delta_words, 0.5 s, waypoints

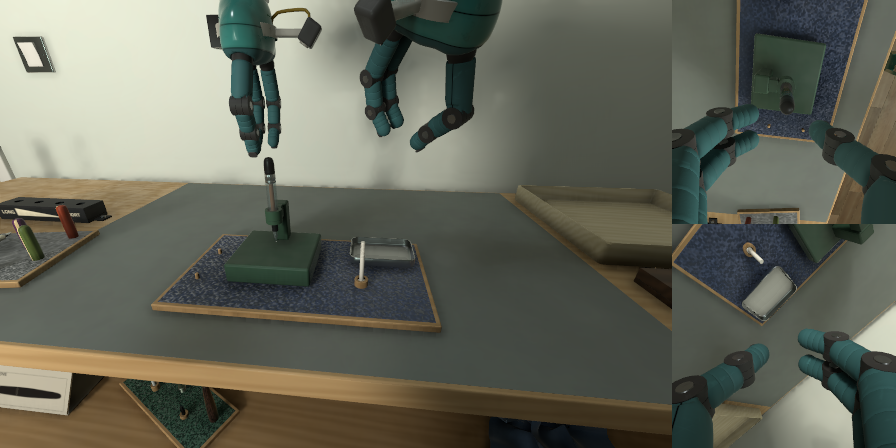R 74 36 325, -4 87 50, -69 -39 62, 22, tips 0 -20 146, 12 19 147, -12 19 147. L -100 58 386, 0 100 0, -3 0 -100, 39, tips 0 28 146, 12 -27 147, -12 -27 147. Base. Head 8 25. Camera 1057, 0 42 91, 100 0 0

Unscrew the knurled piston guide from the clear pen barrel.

R down 1 tipaway 0 open 1t500500500i500501500m500501500 L right 2 down 8 near 1 tipaway 0 close 11t500494500i500505500m500505500 B500500500
